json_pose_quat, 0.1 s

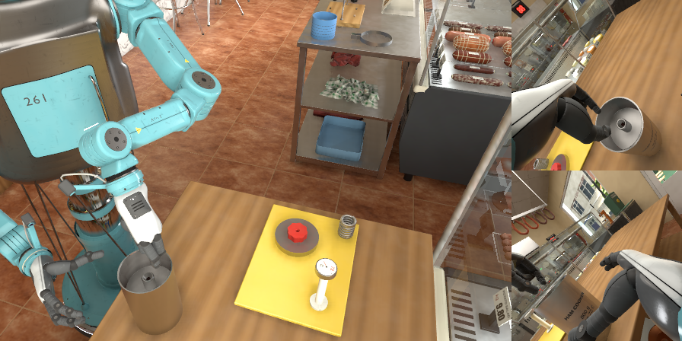R 494 -104 118, 58 81 -3, 81 -58 0, 96, tips 15 -23 117, 21 116 117, 4 117 118. L 563 5 199, 1 0 -100, -100 -9 -1, 17, tips 15 -25 124, 16 -68 125, 7 -44 67. Base. Camera 1025 -96 799, -60 45 -67, 60 80 1
{"right": {"position": [0.494, -0.104, 0.118], "rotation": [0.318, -0.639, -0.330, -0.618], "gripper": 0.096, "thumb": [0.015, -0.023, 0.117], "index": [0.021, 0.116, 0.117], "middle": [0.004, 0.117, 0.118]}, "left": {"position": [0.563, 0.005, 0.199], "rotation": [0.004, -0.737, 0.676, -0.003], "gripper": 0.017, "thumb": [0.015, -0.025, 0.124], "index": [0.016, -0.068, 0.125], "middle": [0.007, -0.044, 0.067]}, "base": [0.000, 0.000, 0.000]}

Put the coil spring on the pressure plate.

{"right": {"thumb": [0.015, -0.023, 0.116], "middle": [0.004, 0.118, 0.118]}, "left": {"position": [0.568, 0.052, 0.221], "rotation": [0.001, -0.772, 0.634, -0.038], "index": [0.016, -0.069, 0.125], "middle": [0.007, -0.044, 0.073]}}
